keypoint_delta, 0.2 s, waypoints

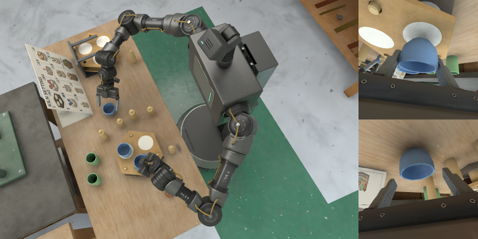R -432 1427 580, -14 79 -60, 97 0 -24, 96. L -220 1367 250, -54 79 30, -48 0 -88, 71. Base. Camera 1495, -2 94 33, 100 2 0

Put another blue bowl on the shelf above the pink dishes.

R499523494499500501499500501 L499513501506500508496500491 B500500500
